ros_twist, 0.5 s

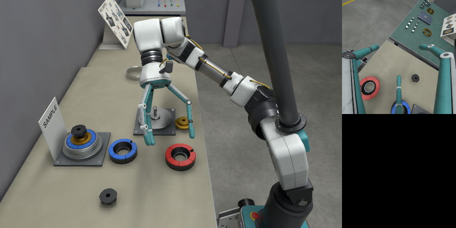R 510 128 230, -18 70 -70, 98 13 -12, 131, tips 0 -72 199, 62 36 199, -62 36 199. Base. Camera 484 613 693, 2 -79 -62, -100 -2 0

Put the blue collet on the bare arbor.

twist: {linear: {x: 0.159, y: -0.118, z: -0.103}, angular: {x: -0.58, y: -0.40, z: -0.19}}
gripper: {position: 0.132}
thumb: {thumb_x: 0.000, thumb_y: 0.000, thumb_z: 0.000}
index: {index_x: 0.000, index_y: 0.000, index_z: 0.000}
middle: {middle_x: 0.000, middle_y: 0.000, middle_z: 0.000}
cmd_vel: {linear: {x: 0.000, y: 0.000}, angular: {z: 0.000}}
